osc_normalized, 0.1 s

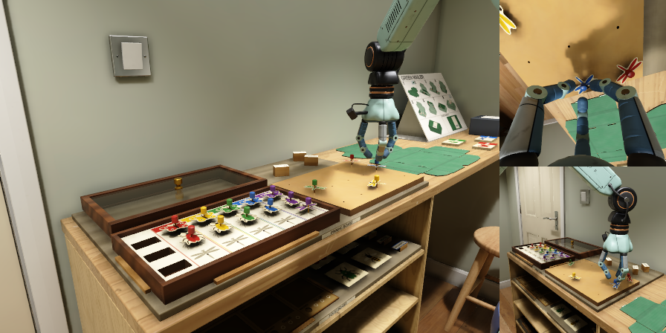R 423 -278 70, -1 0 -100, 64 -76 0, 26, tips 0 -21 146, 18 10 147, -18 10 147. Base. Camera -35 561 291, 74 -62 -27, -65 -76 -3

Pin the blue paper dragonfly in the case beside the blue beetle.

[0.000, -0.001, -0.023, 0.000, 0.000, 0.000, 0.64, 0.000, 0.000, 0.000, 0.000, 0.000, 0.000, 0.000, 0.000, 0.000, 0.000, 0.000, 0.000]
